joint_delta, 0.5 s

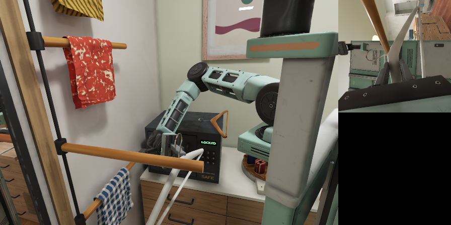R joints 18 81 48 115 18 77 121, 393 122 101, -92 36 19, -10 25 -96, 29. Torso joints 939. Camera 66 432 388, 73 -61 -30, -65 -76 -4

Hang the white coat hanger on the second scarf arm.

R449519524494528453506494
